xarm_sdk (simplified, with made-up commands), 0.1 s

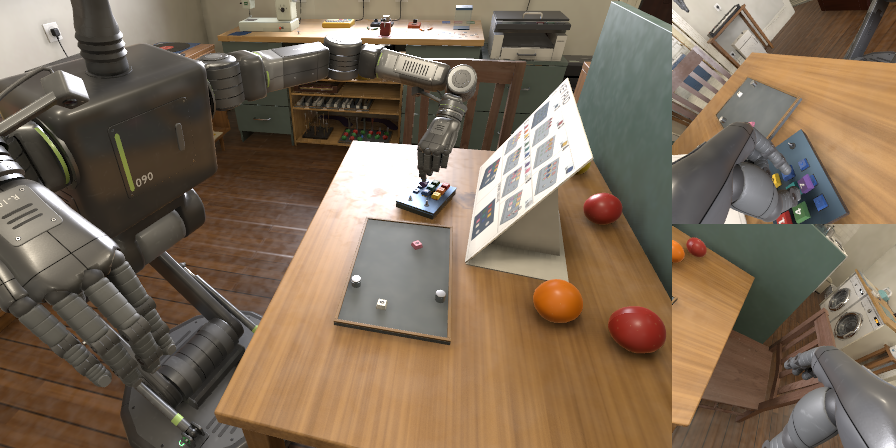R 410 -293 289, 0 0 -100, 100 0 0, 96, tips 15 -12 123, 21 106 124, 4 106 125, -13 107 122, -28 104 102. L 457 462 67, 0 0 -100, 11 99 0, 8, tips 15 -30 125, 15 -61 126, 7 -44 69, -10 -41 61, -22 -40 55. Camera 704 -387 560, -42 68 -60, 87 50 -4
right.set_servo_cartesian([409.8, -292.5, 289.4, -179.9, 0.0, 90.0])
right.set_gripper_position(850)
right.move_thumb(14.9, -12.0, 123.1)
right.move_index(21.1, 105.6, 124.2)
right.move_middle(3.9, 106.3, 125.3)
right.move_ring(-12.5, 106.7, 121.6)
right.move_little(-28.1, 104.4, 102.2)
left.set_servo_cartesian([456.7, 462.1, 67.5, -179.9, -0.2, 173.8])
left.set_gripper_position(67)
left.move_thumb(15.4, -29.8, 124.8)
left.move_index(15.5, -61.0, 126.1)
left.move_middle(6.7, -43.5, 68.7)
left.move_ring(-10.1, -41.4, 60.6)
left.move_little(-21.8, -39.9, 55.4)

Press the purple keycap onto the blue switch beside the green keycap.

right.set_servo_cartesian([410.0, -292.8, 289.1, -179.9, 0.0, 90.0])
left.set_servo_cartesian([466.7, 398.3, 72.2, -179.9, -0.3, 176.8])
left.set_gripper_position(124)
left.move_thumb(15.4, -26.8, 124.8)
left.move_index(14.6, -67.3, 126.1)
left.move_middle(6.7, -43.5, 70.7)
left.move_ring(-10.1, -41.4, 62.6)
left.move_little(-21.8, -39.9, 57.4)
